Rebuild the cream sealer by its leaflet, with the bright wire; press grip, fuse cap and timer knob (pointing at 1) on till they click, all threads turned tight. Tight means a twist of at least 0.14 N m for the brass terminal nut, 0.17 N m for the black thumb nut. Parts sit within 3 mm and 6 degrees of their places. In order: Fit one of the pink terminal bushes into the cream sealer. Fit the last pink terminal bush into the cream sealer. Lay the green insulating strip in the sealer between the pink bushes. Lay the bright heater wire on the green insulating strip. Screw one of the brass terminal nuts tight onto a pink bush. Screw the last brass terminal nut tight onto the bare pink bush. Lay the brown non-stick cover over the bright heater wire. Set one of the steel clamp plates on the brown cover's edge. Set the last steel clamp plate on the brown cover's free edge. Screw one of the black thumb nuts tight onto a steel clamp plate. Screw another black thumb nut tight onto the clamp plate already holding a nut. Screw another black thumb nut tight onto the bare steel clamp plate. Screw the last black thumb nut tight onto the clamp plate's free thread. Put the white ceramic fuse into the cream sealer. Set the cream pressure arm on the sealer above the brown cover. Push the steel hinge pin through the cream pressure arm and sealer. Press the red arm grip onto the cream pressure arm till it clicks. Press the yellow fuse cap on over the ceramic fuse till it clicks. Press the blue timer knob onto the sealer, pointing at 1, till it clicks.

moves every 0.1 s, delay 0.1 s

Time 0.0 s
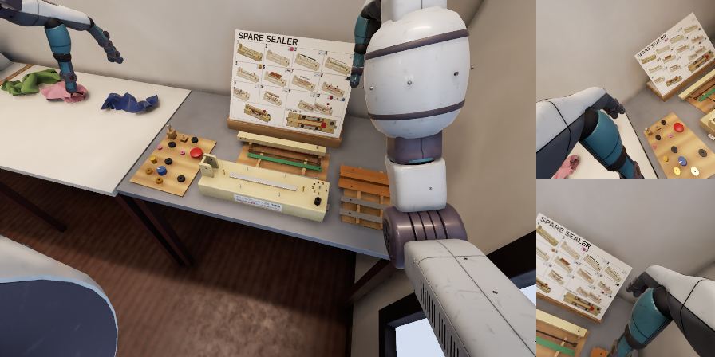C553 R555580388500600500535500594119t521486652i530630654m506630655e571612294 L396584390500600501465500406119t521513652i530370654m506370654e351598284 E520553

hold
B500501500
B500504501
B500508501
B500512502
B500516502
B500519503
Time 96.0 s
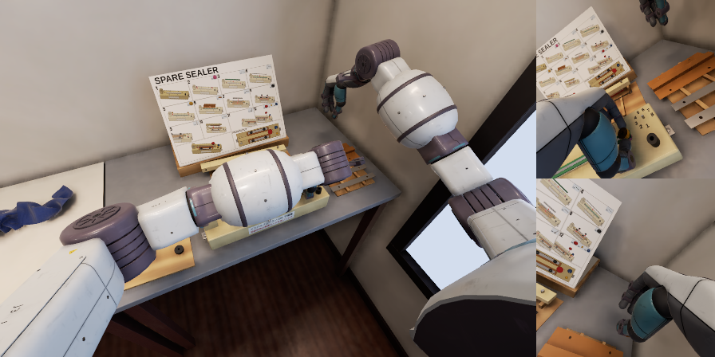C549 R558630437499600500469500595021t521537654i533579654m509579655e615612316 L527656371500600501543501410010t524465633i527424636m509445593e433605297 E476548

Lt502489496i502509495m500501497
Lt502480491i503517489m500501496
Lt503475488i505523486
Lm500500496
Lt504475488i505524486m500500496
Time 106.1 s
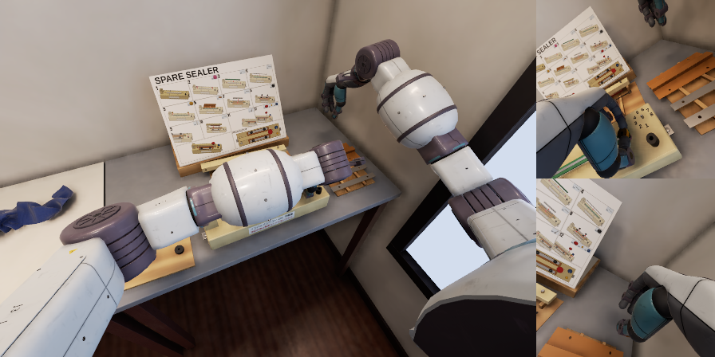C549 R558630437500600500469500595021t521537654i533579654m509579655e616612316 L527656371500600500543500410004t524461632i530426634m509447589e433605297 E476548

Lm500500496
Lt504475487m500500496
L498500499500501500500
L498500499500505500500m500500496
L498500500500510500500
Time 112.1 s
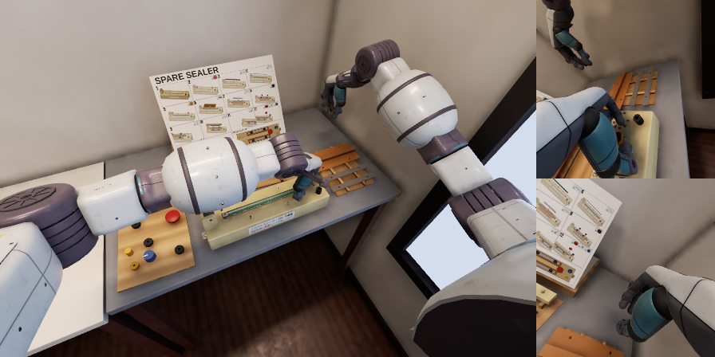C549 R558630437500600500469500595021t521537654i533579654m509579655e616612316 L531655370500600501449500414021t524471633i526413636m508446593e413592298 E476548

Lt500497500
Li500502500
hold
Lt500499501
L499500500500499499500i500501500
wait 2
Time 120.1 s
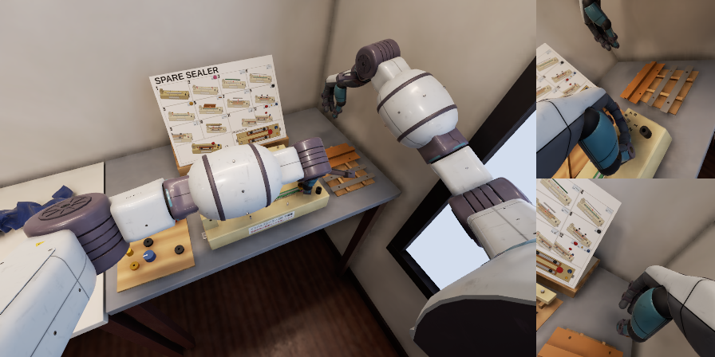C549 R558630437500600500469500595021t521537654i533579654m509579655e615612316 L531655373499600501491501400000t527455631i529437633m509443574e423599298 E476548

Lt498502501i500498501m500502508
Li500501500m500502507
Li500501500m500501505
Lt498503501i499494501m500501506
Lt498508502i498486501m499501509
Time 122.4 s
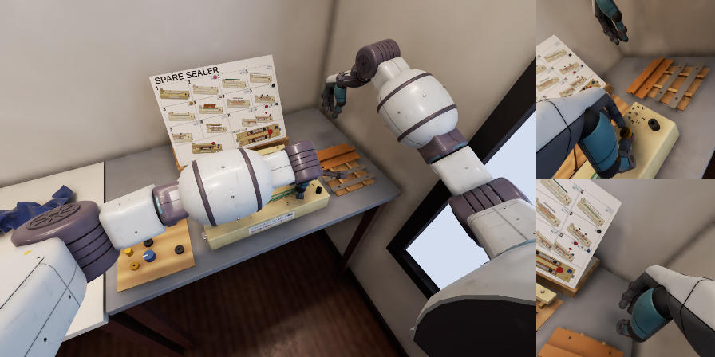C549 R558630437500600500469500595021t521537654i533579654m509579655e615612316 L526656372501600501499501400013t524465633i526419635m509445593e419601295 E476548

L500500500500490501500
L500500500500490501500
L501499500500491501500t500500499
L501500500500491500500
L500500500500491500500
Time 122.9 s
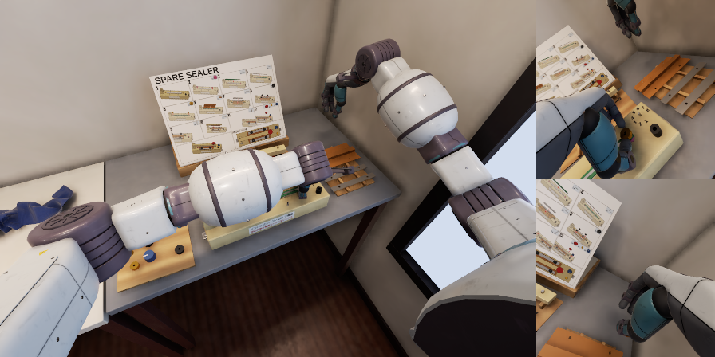C549 R558630437500600500469500595021t521537654i533579654m509579655e616612316 L526656372501600501515501401014t524466634i526419635m509445593e424603296 E476548

L500501500500490500500
L500500500500490501500t501499500e511501503
L501500500500490501500
L500500500500491501500
L500501500499491500500
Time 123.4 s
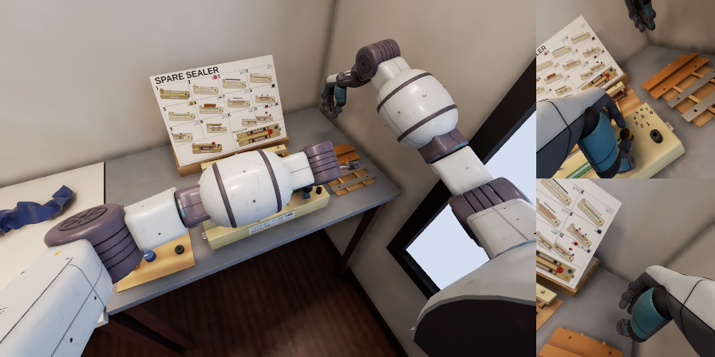C549 R558630437500600500469500595021t521537654i533579654m509579655e616612316 L526656372501600501532501405014t524466633i526419635m509445593e429604297 E476548

L500500500499491500500t501498500
L500500500500494500500t501498499
hold
L500500501500499501500t501498499
L500500501
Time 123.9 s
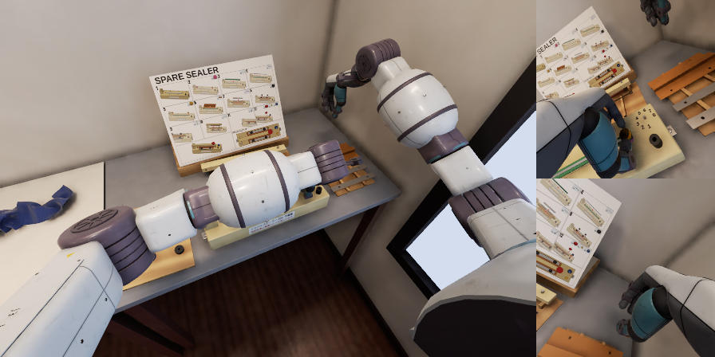C549 R558630437500600500469500595021t521537654i533579654m509579655e616612316 L526656371501600501542501409014t524466633i526419635m509445593e432606297 E476548

hold
Lt500499500i500503500
L501500501t499500500i501505500
Lt499500500i501505500
Lt500499500i501505500
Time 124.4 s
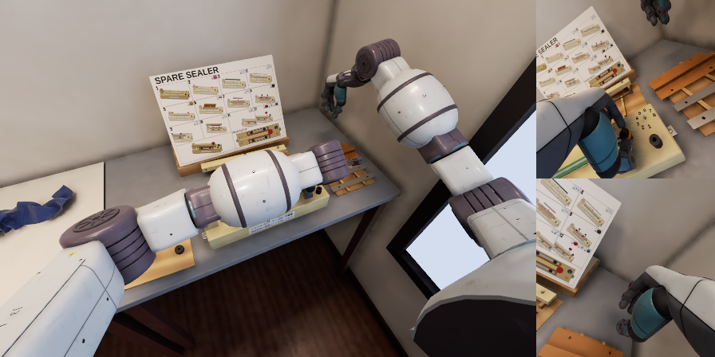C549 R558630437500600500469500595021t521537654i533579654m509579655e616612316 L526656371500600501543501410013t524466633i526421636m509445593e433606297 E476548

Lt501500500i501505500
Li500505500
L500500501500503500500i500505500
L501500502500508500500t501495498i500503498
L500501501500512500500t502484494i503512493m500500497e487493500
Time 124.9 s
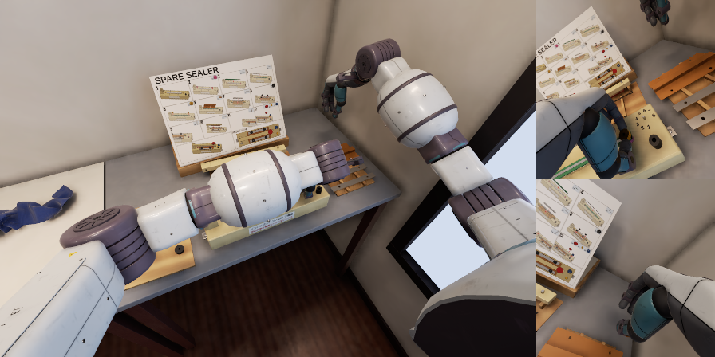C549 R558630437500600500469500595021t521537654i533579654m509579655e616612316 L526656372500600501543501410010t524467634i527427636m509445593e433606297 E476548

L500501501500513499500t503475489i504520487m500501496
L500500502500514499500t503473487i505523485
L500500502499514499500t503472486i504524484m500500496
L500500502499514500500m500500496
L500500503500514500500m500500496
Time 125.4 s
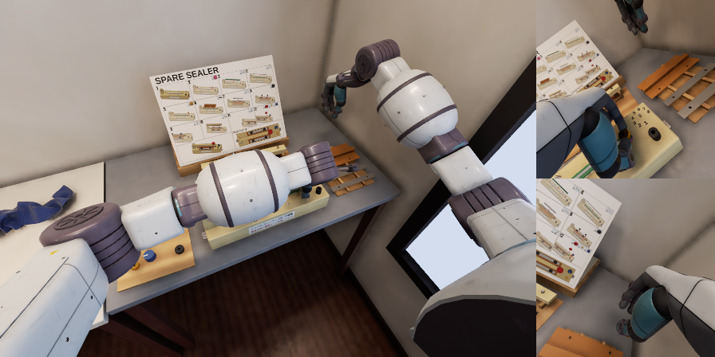C549 R558630437500600500469500595021t521537654i533579654m509579655e616612316 L526656372500600501521501402006t524464633i527429635m509446589e426603297 E476548

L500500503500515499500i505524485m500500496e486492500
L500500503500515499500
L500500503500514499500m500500496
L500500503499514500500
L500500503499513500500m500499497
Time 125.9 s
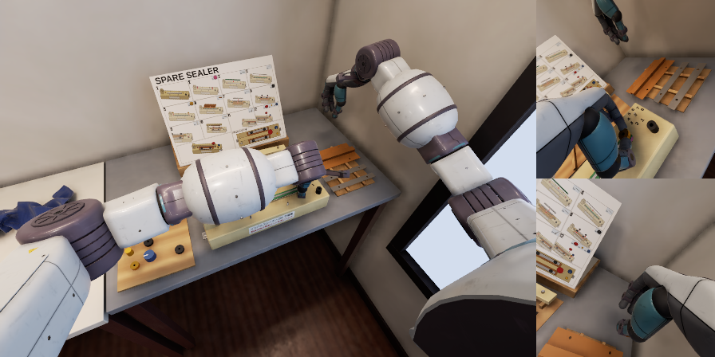C549 R558630437500600500469500595021t521537654i533579654m509579655e616612317 L527656372500600501497501400006t525464633i527429635m509446583e420600296 E476548

L500500502500509500500
L500500502500506499500
L500501502499505499500e495495501
L500500502499505499500
L500500502500505500500
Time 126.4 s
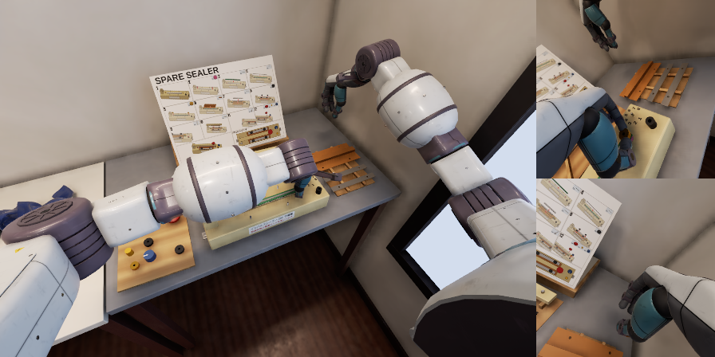C549 R558630437500600500469500595021t521537654i533579654m509579655e616612316 L527656372501600501482501402006t525464634i527429635m509445580e417598296 E476548

L500500502500505500500
L501500502500506500500
L500500502499506500500
L500500502499505500500
L501500502499505500500
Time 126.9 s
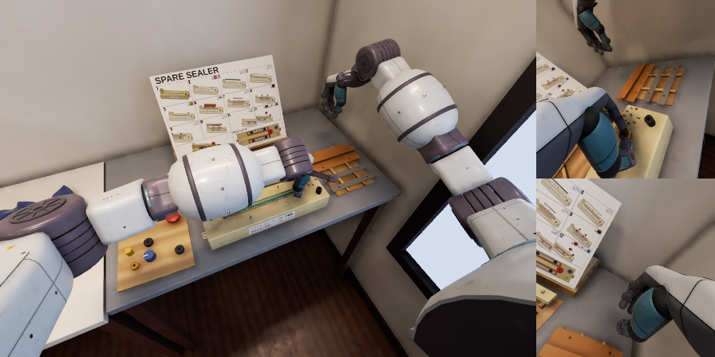C549 R558630437500600500469500595021t521537654i533579654m509579655e616612316 L527656372501600501474501403006t525464634i527429635m509445580e415597296 E476548

L501500502500505500500
L501500502500505500500
L501500502500505500500
L501500502499505500500
L501500502499505500500
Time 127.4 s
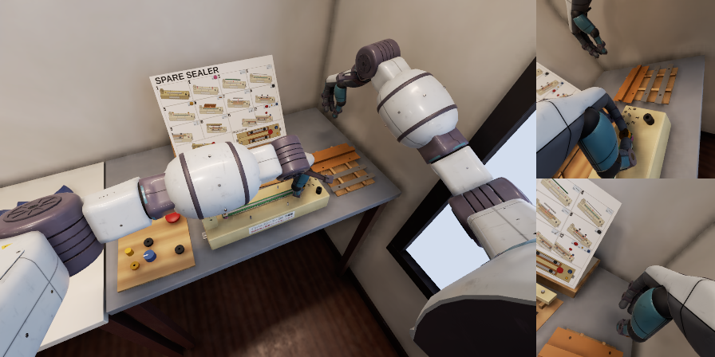C549 R558630437500600500469500595021t521537654i533579654m509579655e616612316 L527656373500600501466501406007t526464634i527429635m509445580e414596296 E476548

L501500502500505499500
L501500502500506500500
L501500502500506500500
L501500502499505500500t500472485i505524484m500499499
L501500502499505500500e498493502
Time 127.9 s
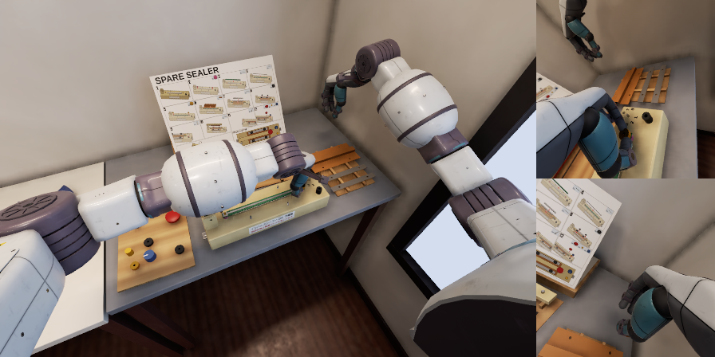C549 R558630437500600500469500595021t521537654i533579654m509579655e616612316 L527656373501600501458501409007t526464634i527429635m509445580e413595296 E476548

L501500502499505500500
L501500503500505500500
L501500502500505500500
L501500502500505500500
hold
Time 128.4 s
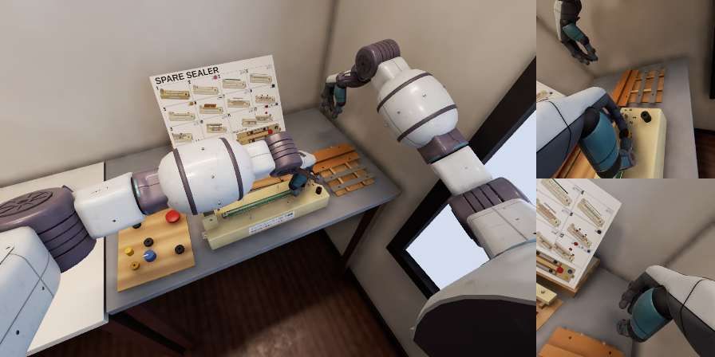C549 R558630437500600500469500595021t521537654i533579654m509579655e616612317 L527656373501600501452501412007t525464634i527429635m509444579e412593297 E476548

hold
L500500500500500500500
hold
hold
L501500501
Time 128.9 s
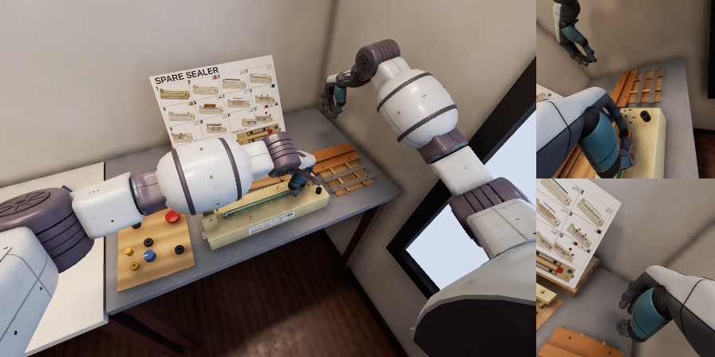C549 R558630437500600500469500595021t521537654i533579654m509579655e616612316 L527656373501600501450501413007t525463633i527429635m509444579e411593296 E476548

L500500500500500500500
hold
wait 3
L500500500500500500500
hold
hold
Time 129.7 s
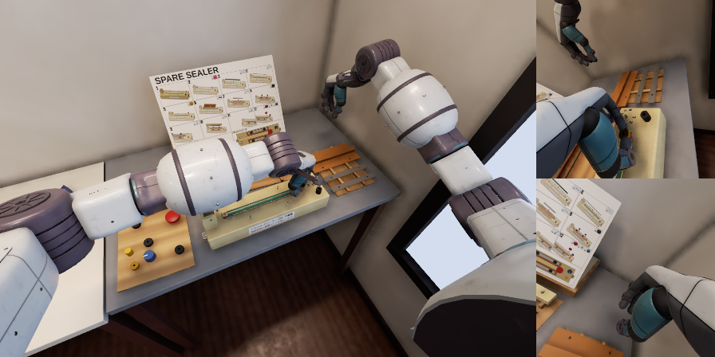C549 R558630437500600500469500595021t521537654i533579654m509579655e616612316 L527656373501600502451502413007t525463633i527429635m509444579e411593296 E476548

hold
Lt500483492i503516491
Lt500497499i501503499
Lt500501500i500501500
Li500500499
Lt500501499i500500499
hold
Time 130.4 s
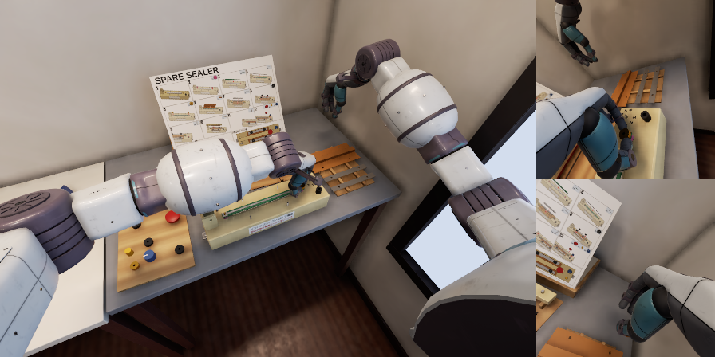C549 R558630437500600500469500595021t521537654i533579654m509579655e616612316 L527656373501600502451502413009t526465634i527427636m509444579e411593296 E476548

Lt499504499i500497499
Lt499505499i499492499m500501506
Lt499503500i499491500m500500507
Lt499499500i499495500m500500507
L500500500500499500500t499496500i499500500m500500507
L500500500499496500500t500496500m500501506
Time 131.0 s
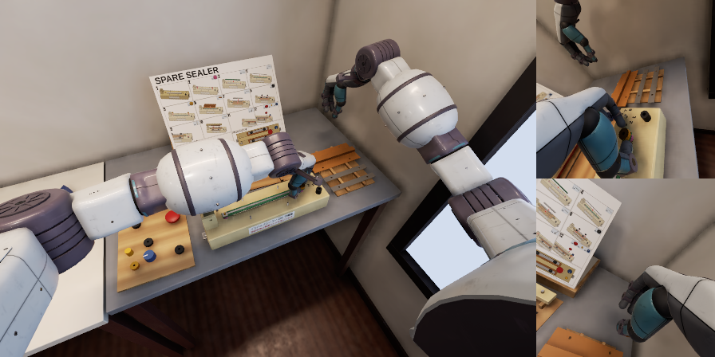C549 R558630437500600500469500595021t521537654i533579654m509579655e616612316 L527656372501600501451502413018t525470633i526418635m509444585e411593296 E476548

L500500499498494501500t500496500i500501500m500501505
L500500499499492501500
L500500498500490501500
L500500498500490500500t500499500
L500499499500490500500
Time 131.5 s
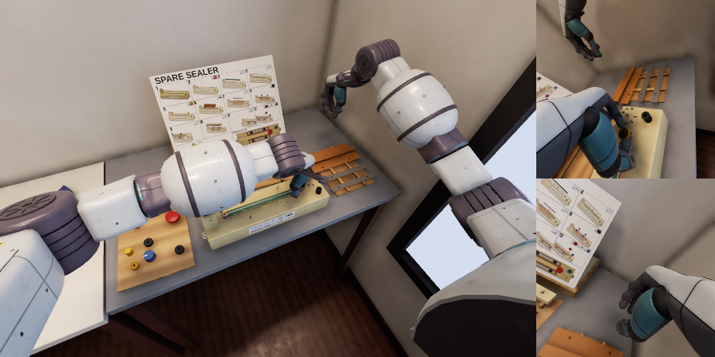C549 R558630437500600500469500595021t521537654i533579654m509579655e616612316 L527656372500600500461500408012t524465633i526419635m509445592e413595296 E476548

L500499500500490500500
L501500500500490500500
L501500500500490501500
L500500500500490501500e507502502
L500500500500490501500
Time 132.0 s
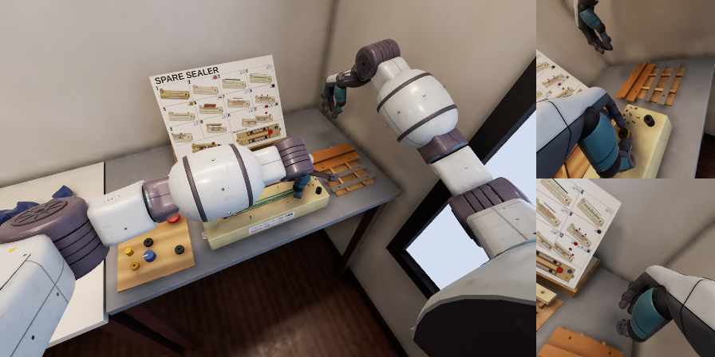C549 R558630437500600500469500595021t521537654i533579654m509579655e616612316 L527656372501600500478500402012t524464633i526419635m509445592e416598296 E476548

L500501500500491500500
L500501499500491500500
L500500499500490500500
L500500500500490501500
L500500500500490501500
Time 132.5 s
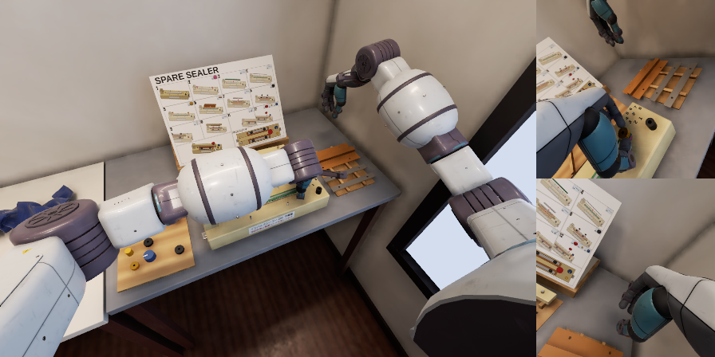C549 R558630437500600500469500595021t521537654i533579654m509579655e616612316 L527656371501600500493500400012t524464633i526419635m509445592e419600296 E476548

L500500500500490501500
L500500500501490500500e509501502
L501500499500490500500
L500500499500490500500
L500500499500490501500
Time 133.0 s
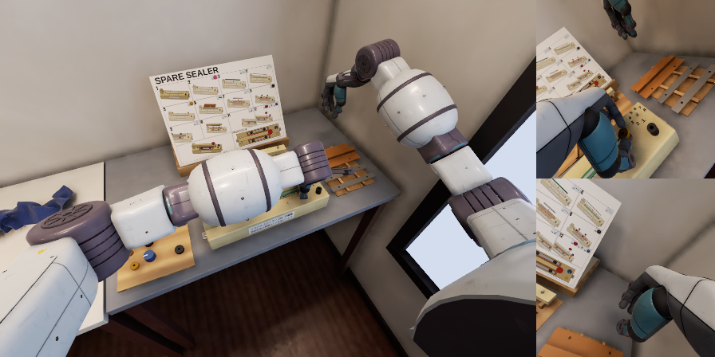C549 R558630438500600500469500595021t521537654i533579654m509579655e616612316 L527656371501600500512500401012t524464633i526419635m509445592e424602296 E476548

L500500500500491501500
L501500500500491501500
L500500500500490500500
L500500500500490500500
L500500500500490500500
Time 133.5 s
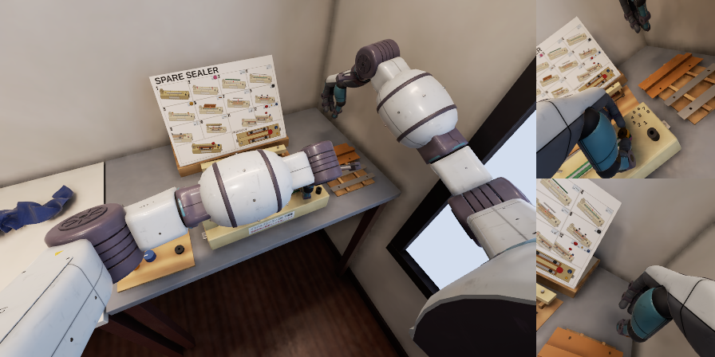C549 R558630437500600500469500595021t521537654i533579654m509579655e615612316 L527656371501600500527500404012t524464633i526419635m509445592e429605297 E476548

L501500499500490501500
L500500500500492501500
L500500500500495501500
hold
hold
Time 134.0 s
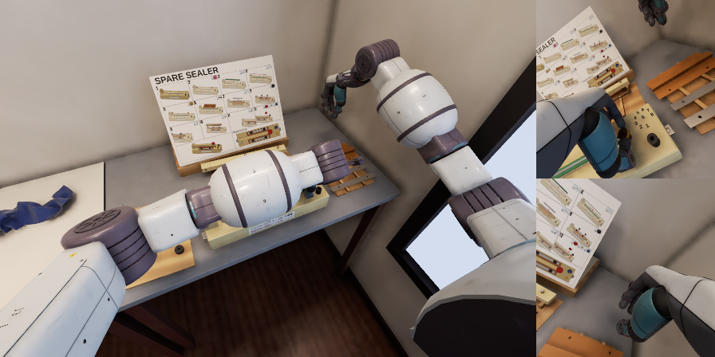C549 R558630437500600500469500595021t521537654i533579654m509579655e615612316 L527656371501600500543500410012t524464633i526419635m509445592e433607297 E476548

hold
hold
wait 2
L501500501
Le499497502
hold
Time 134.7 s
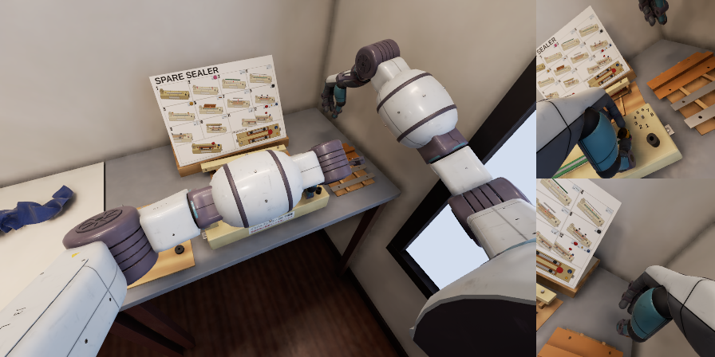C549 R558630437500600500469500595021t521537654i533579654m509579655e616612316 L527656371500600500543500410012t524464633i526419635m509445592e434607297 E476548

L500500500
hold
Li500501500
L499500499t500496500i500504500
L497500499i501505500
Lt500499500i501505500
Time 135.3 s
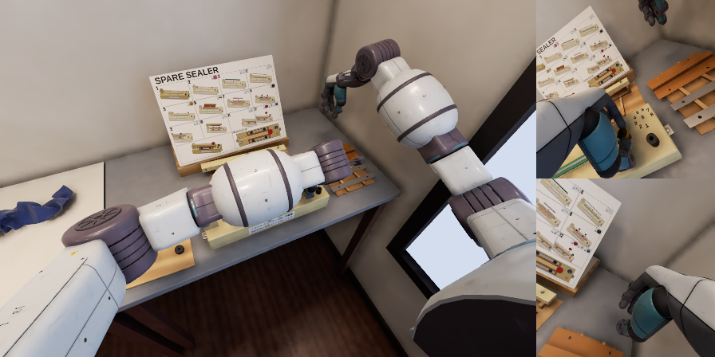C549 R558630437500600500469500595021t521537654i533579654m509579655e616612316 L527656371500600500543500410009t524463633i526421635m509445592e434606297 E476548

Lt500502500i501505500
Lt501494497i501506497m500500499
Lt502483492i503514492m500500496
L500500499500505499500t503474486i504521486
L500499500500510499500t503475487i504521487m500500496
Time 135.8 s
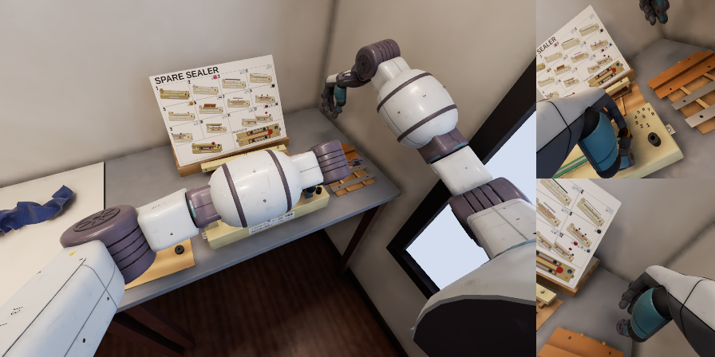C549 R558630437500600500469500595021t521537654i533579654m509579655e616612316 L526656371500600500543500410006t524461632i528426634m509445590e433606297 E476548

L499499501500514500500t503475487i503523487m500500496
L500499501500514500500i504523487m500500496
L500499501500514500500t503475487m500500496e484492500
L500500501500514499500m500500496
L500500501500512499500
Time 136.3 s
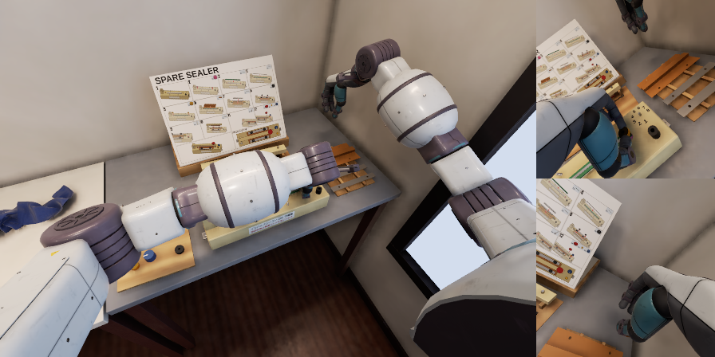C549 R558630437500600500469500595021t521537654i533579654m509579655e616612316 L526656371500600500521500402005t527461633i527426634m509445584e427604296 E476548

L500500501499509499500m500500496
L501500501499506500500
L502499501499505500500
L502499501500505500500
L502500501500506499500
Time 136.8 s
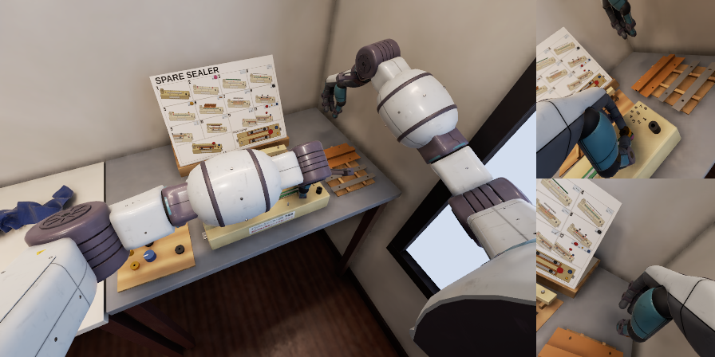C549 R559630437500600500469500595021t521537654i533579654m509579655e616612316 L526656371500600500510500400004t525460633i527426634m509445579e423602296 E476548

L503500501500509499500
L503499501499512500500e492492501
L503499501499511500500
L503499501500508500500
L506500499500506499500
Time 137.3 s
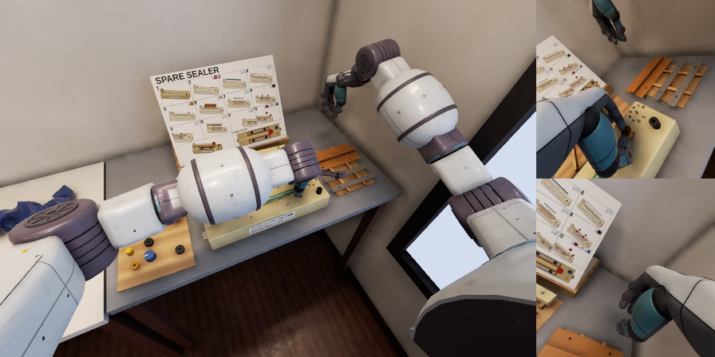C549 R559630437500600500469500595021t521537654i533579654m509579655e616612316 L526656372500600500495500400002t523459632i527428634m509445579e419600296 E476548

L510498497500506499500t507480490i504520489m500499499
L511498495500506500500
L511498495500506501500t507483492i504519490
L511499495500509500500t507481490i504521488
L511500495500512500500
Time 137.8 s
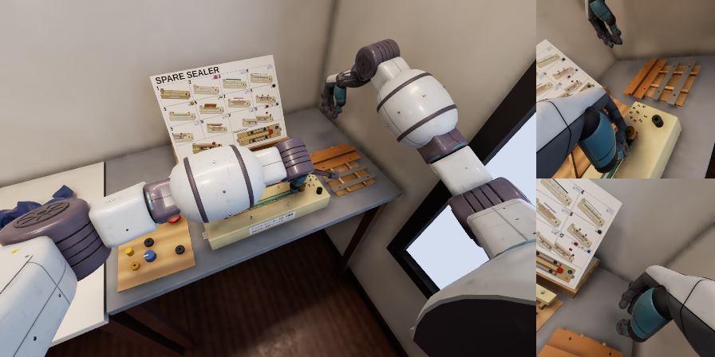C549 R559630437500600500469500595021t521537654i533579654m509579655e616612316 L524656373501600500485500401000t520448630i528434633m509444578e416599295 E476548

L511500494500515500500t508480488i505522486e496492503
L511500494500515501500i505523485e496490504
L511500494500516500500t508480487e496491503
L511501493500515500500
L510500492500511500500
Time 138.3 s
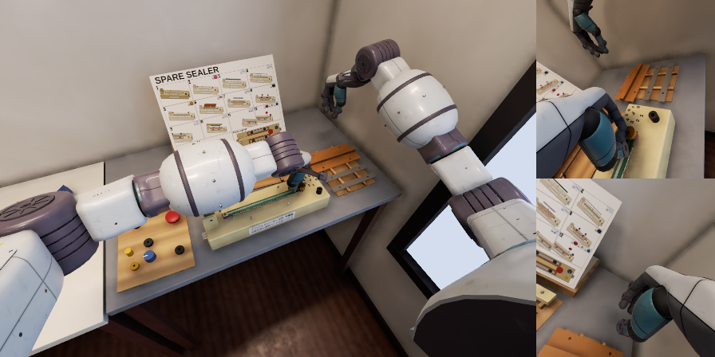C549 R559630437500600500469500595021t521537654i533579654m509579655e616612316 L525656373501600499465500406000t520447631i528435634m509444578e413595295 E476548

Lt508480486i505524484
Lt508479486
hold
Li506524483
L501499498500500500500t509479484i506525482
hold
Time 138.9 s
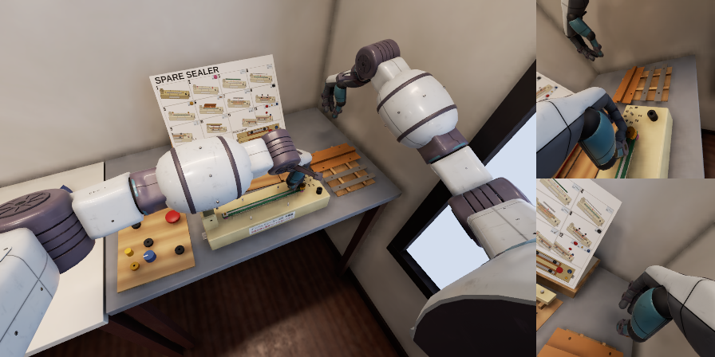C549 R559630437500600500469500595021t521537654i533579654m509579655e616612316 L525656374501600499457500410000t520445632i528435635m509444578e412593295 E476548

Lt509478484
Li506525481
hold
L500500500500500500500
hold
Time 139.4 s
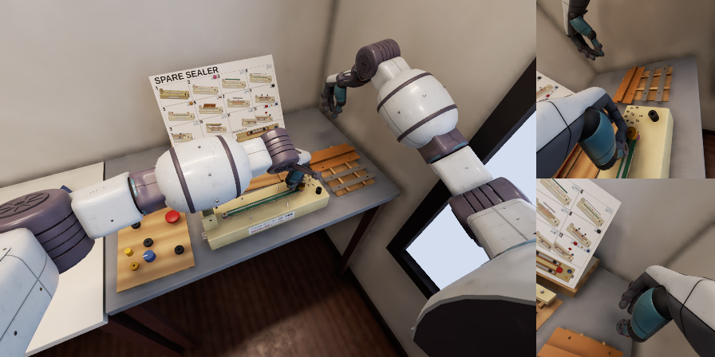C549 R558630437500600500469500595021t521537654i533579654m509579655e616612316 L524655374501600499458499409000t520446632i528436635m509444578e411593296 E476548

Lt509478484i506523482
Lt508479484
L500500499i506522482
L500500500t508480484i507521482
hold
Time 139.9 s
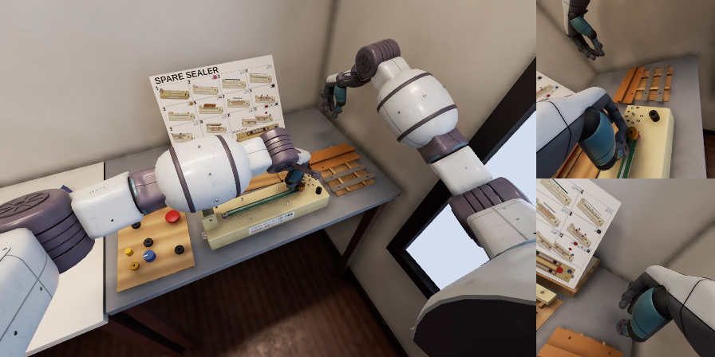C549 R558630437500600500469500595021t521537654i533579654m509579655e616612316 L524655375501600499458499409000t519447632i528437635m509444578e411593296 E476548

Lt508481484i507520483
Li507519483
Lt507482484i507518483
Lt506491490i505509490m500501503
Lt503510498i502489499m500501507
Lt501525502i500473503m500503510
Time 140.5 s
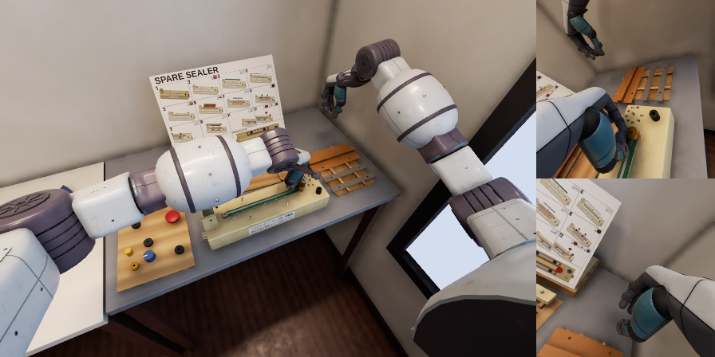C549 R558630437500600500469500595021t521537654i533579654m509579655e616612316 L524656375501600499458499409000t520448630i528437632m509445580e411593296 E476548

Lt500525503i499472505m500500506
Lt501518503i499483503m499499508
Lt502505501i499496500
L504499496500501500500t502499500i499501500
L509496490t501497500i499502500m500500501
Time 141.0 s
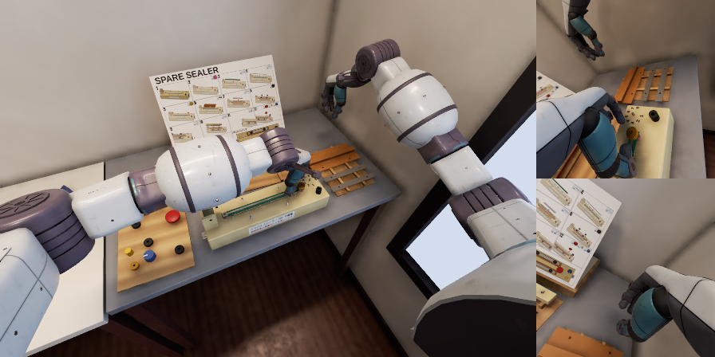C549 R558630437500600500469500595021t521537654i533579654m509579655e616612316 L524655375501600499458499409026t522474632i528410636m508445592e411593296 E476548

L509490490501501501500i499503500
L504484495t501498501
L500478500500501500500
L500476501i500501500e497485505
L500483501t500499500
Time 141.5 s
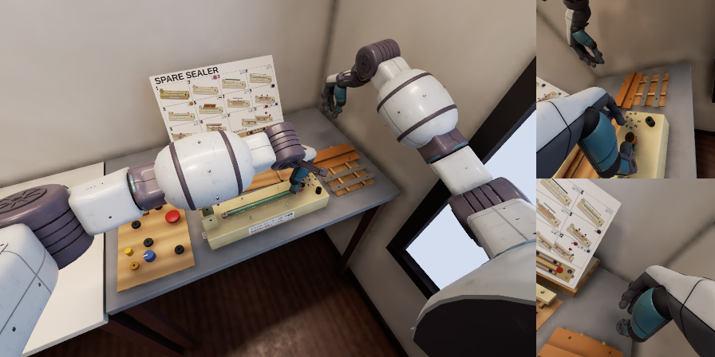C549 R558630437499600500469500595021t521537654i533579654m509579655e615612316 L527648372501600500456500410021t524470633i526413636m508445593e411592297 E476548

L500491500
Lt500499500i499501499
L500500500
Li499501500
L498499499
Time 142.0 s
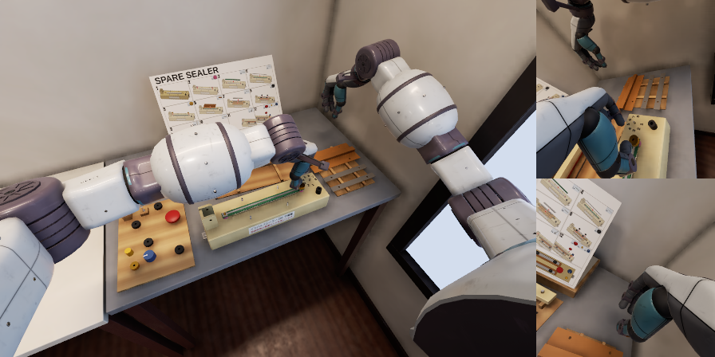C549 R558630437500600500469500595021t521537654i533579654m509579655e616612316 L527645372501600499456500410019t524469633i525414635m508445593e410589298 E476548

L495497495500501500500
L489497489500502500500
L483499483500504500500
L476502477500507500500
L471504471500510500500e462496480
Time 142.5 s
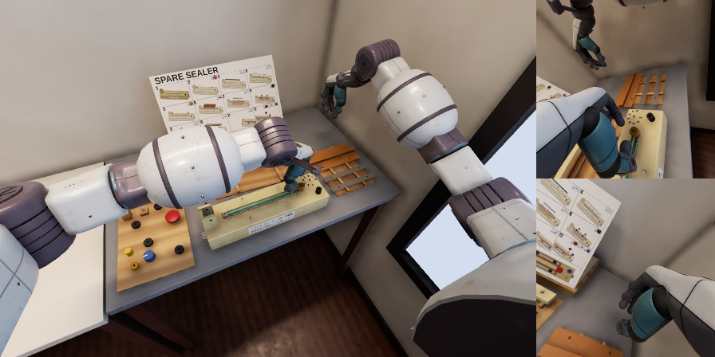C549 R558630437499600500469500595021t521537654i533579654m509579655e615612316 L523644368501600500453500411018t524469633i525415635m508445593e405588296 E476548

L466506466500513500500e457494476
L462507462499515500500e454492471
L460507460499517500500e454491468
L460506461499518500500e455487467
L461508461499519500500e458486467
